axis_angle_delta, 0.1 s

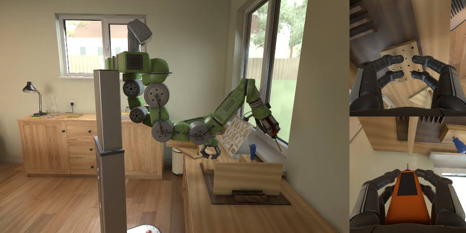R 589 -422 1101, 53 -18 -83, 34 94 1, 29, tips 19 -22 145, 18 23 145, -18 26 146, -18 -25 146. L 501 -73 835, 3 3 -100, -71 70 0, 15, tips 18 15 131, 18 -15 131, -18 -15 131, -18 16 131. Base. Camera -257 -1063 1362, 44 88 -20, 90 -44 1

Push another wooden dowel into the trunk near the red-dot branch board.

right position: 0.0 0.1 0.1; rotation: -1.00 0.06 0.07 0.1; gripper: 1.4; thumb: -0.1 3.4 -1.7; index: 0.2 -4.9 -3.3; middle: 0.2 -5.1 -3.1; ring: 0.2 5.0 -3.2
left position: 0.0 0.1 0.0; rotation: -0.99 -0.13 -0.05 0.1; gripper: 1.5; thumb: 0.0 0.0 0.0; index: 0.0 -0.1 0.0; middle: 0.0 0.0 0.1; ring: 0.0 0.1 0.0
base: 1.0 -4.2 1.8
